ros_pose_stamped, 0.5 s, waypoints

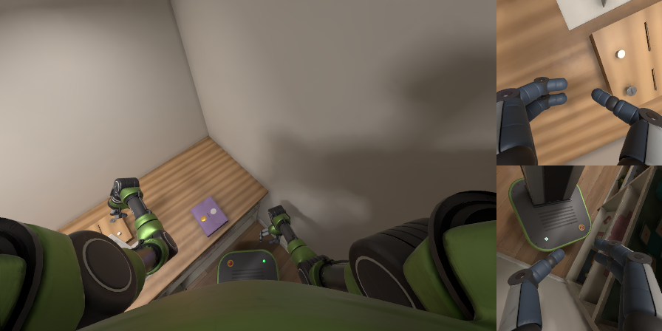R 242 -119 723, -32 47 -82, 27 88 40, 44, tips 0 -31 145, 12 30 147, -12 30 146. L 376 588 911, -22 6 -97, -18 98 10, 32, tips 0 25 130, 12 -24 131, -12 -24 131. Base. Camera 102 -3 1777, 53 -3 -85, -6 -100 0
right_pose: {position: {x: 0.2420, y: -0.1189, z: 0.7227}, orientation: {x: -0.093, y: -0.949, z: -0.231, w: 0.193}}
right_gripper: {position: 0.0440}
right_thumb: {thumb_x: 0.0000, thumb_y: -0.0309, thumb_z: 0.1455}
right_index: {index_x: 0.0115, index_y: 0.0301, index_z: 0.1468}
right_middle: {middle_x: -0.0115, middle_y: 0.0302, middle_z: 0.1464}
left_pose: {position: {x: 0.3757, y: 0.5877, z: 0.9111}, orientation: {x: 0.098, y: -0.989, z: -0.040, w: 0.108}}
left_gripper: {position: 0.0319}
left_thumb: {thumb_x: 0.0000, thumb_y: 0.0252, thumb_z: 0.1299}
left_index: {index_x: 0.0115, index_y: -0.0237, index_z: 0.1309}
left_middle: {middle_x: -0.0115, middle_y: -0.0240, middle_z: 0.1308}
base: {forward: 0.0000, left: 0.0000, turn_left: 0.000}

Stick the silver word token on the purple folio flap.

right_pose: {position: {x: 0.2419, y: -0.1187, z: 0.7227}, orientation: {x: -0.093, y: -0.949, z: -0.231, w: 0.193}}
right_gripper: {position: 0.0438}
right_thumb: {thumb_x: 0.0000, thumb_y: -0.0314, thumb_z: 0.1454}
right_index: {index_x: 0.0115, index_y: 0.0304, index_z: 0.1462}
left_pose: {position: {x: 0.3706, y: 0.7229, z: 0.9052}, orientation: {x: 0.085, y: -0.996, z: -0.010, w: 0.003}}
left_gripper: {position: 0.0320}
left_thumb: {thumb_x: 0.0000, thumb_y: 0.0253, thumb_z: 0.1298}
left_middle: {middle_x: -0.0115, middle_y: -0.0240, middle_z: 0.1307}
base: {forward: -0.0001, left: -0.0001, turn_left: 0.000}
